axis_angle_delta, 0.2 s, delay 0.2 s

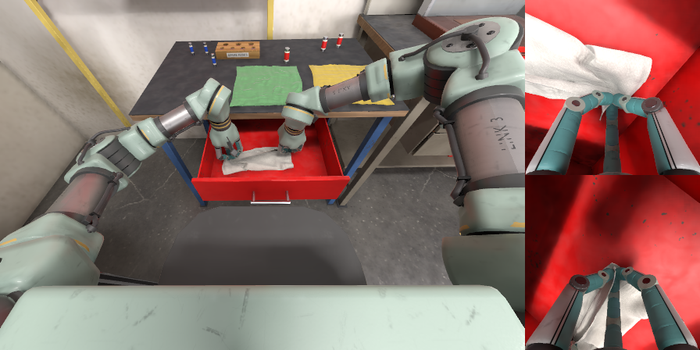R 571 -106 681, 33 1 -95, -94 -11 -32, 1, tips 0 -6 147, 8 6 148, -6 6 148. L 537 109 681, 5 -1 -100, -83 56 -5, 2, tips 0 8 144, 8 -2 143, -8 -6 145. Base. Head 0 55. Camera 98 -17 1188, 57 1 -82, 0 -100 -1

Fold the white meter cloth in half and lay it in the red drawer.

right position: 0.0 0.0 0.0; gripper: 3.1; thumb: 0.0 -1.8 -0.1; index: 1.2 0.5 -0.1; middle: -1.4 0.4 -0.1
left position: 0.0 0.0 0.0; rotation: 0.71 0.67 -0.23 0.2; gripper: 3.3; thumb: 0.0 1.6 0.3; index: 1.2 -1.0 0.3; middle: -1.2 -0.6 0.1
base: 0.0 0.0 0.0
